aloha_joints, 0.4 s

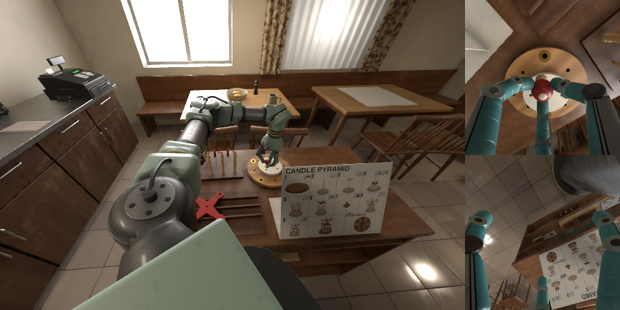R joints 105 45 -74 116 -121 138 114, 403 -205 391, 0 0 -100, 0 100 0, 142, tips 0 -82 147, 71 41 147, -71 41 147. L joints 86 59 -94 84 -122 100 133, 514 424 155, -3 1 -100, -75 66 3, 27, tips 0 21 146, 19 -11 146, -19 -10 146. Torso joints 448. Base. Head 56 41. Camera 73 71 671, 42 62 -66, 83 -56 0
[1.496, 1.022, -1.647, 1.460, -2.128, 1.753, 2.323, 0.19, 0.000, 0.021, 0.146, 0.019, -0.011, 0.146, -0.019, -0.010, 0.146, 1.830, 0.779, -1.298, 2.026, -2.110, 2.412, 1.986, 1.00, 0.000, -0.082, 0.147, 0.071, 0.041, 0.147, -0.071, 0.041, 0.147, 0.448, 0.000, 0.000, 0.000, 0.980, 0.721]

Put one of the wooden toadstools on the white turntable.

[1.425, 0.769, -1.640, 1.018, -2.095, 1.649, 2.090, 0.09, 0.000, 0.012, 0.142, 0.006, -0.003, 0.140, -0.007, -0.004, 0.140, 1.830, 0.779, -1.297, 2.028, -2.109, 2.412, 1.988, 1.00, 0.000, -0.082, 0.147, 0.071, 0.041, 0.147, -0.071, 0.041, 0.147, 0.448, 0.000, 0.000, 0.000, 0.977, 0.721]
